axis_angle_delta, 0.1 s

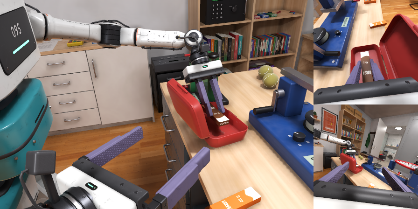R 403 -214 238, 74 67 -7, 68 -73 7, 128. L 627 131 69, 10 -62 -78, -99 -16 0, 34. Camera 354 -544 500, 10 87 -48, 98 -16 -8

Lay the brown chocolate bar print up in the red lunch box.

left position: 0.0 0.0 -2.2; rotation: -0.84 -0.54 0.01 0.5; gripper: 0.0
